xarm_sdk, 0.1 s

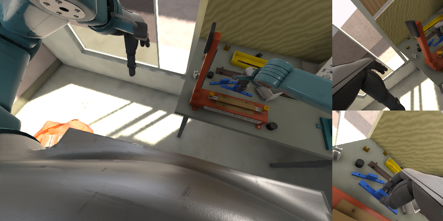R 544 -236 885, 1 -1 -100, 98 -21 1, 8, tips 15 32 124, 24 55 125, 6 56 125. L 387 158 1107, 0 0 -100, -100 0 0, 96, tips 15 12 123, 21 -106 124, 4 -106 125. Base. Camera 121 14 1360, 42 10 -90, 24 -97 0
right.set_servo_cartesian([543.9, -235.9, 884.6, 179.6, 0.3, 77.9])
right.set_gripper_position(70)
right.move_thumb(14.7, 32.3, 124.2)
right.move_index(24.1, 54.8, 125.4)
right.move_middle(6.0, 55.6, 125.2)
left.set_servo_cartesian([387.4, 157.9, 1107.0, 180.0, 0.0, -90.0])
left.set_gripper_position(850)
left.move_thumb(15.2, 12.0, 123.1)
left.move_index(21.2, -105.7, 124.2)
left.move_middle(4.1, -106.2, 125.3)
base.move(0.0, 0.0, 0.0)

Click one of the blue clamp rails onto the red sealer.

right.set_servo_cartesian([513.7, -235.0, 902.6, 180.1, 0.5, 81.9])
right.set_gripper_position(0)
right.move_thumb(15.4, 40.6, 122.1)
right.move_index(22.9, 50.1, 123.7)
right.move_middle(5.7, 51.5, 123.4)
left.set_servo_cartesian([387.3, 157.9, 1107.0, 180.0, 0.0, -90.0])
